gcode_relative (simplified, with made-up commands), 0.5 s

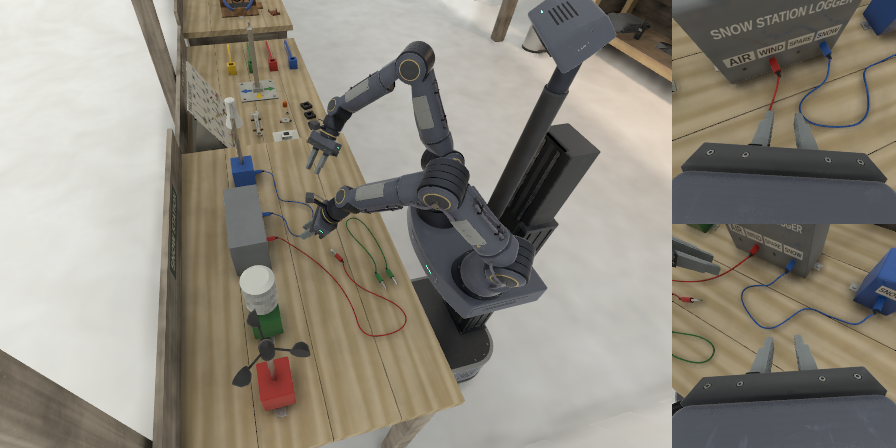R 461 -374 126, 51 35 -78, 57 -82 0, 29. L 541 -132 82, 55 -27 -79, -45 -90 0, 29. Base. Camera 668 621 1010, -19 -62 -76, -97 26 3

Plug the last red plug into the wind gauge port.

T2 G91 G1 X-53.3 Y44.8 Z1.7 A0.3 B-0.1 C-20.2 S28.7
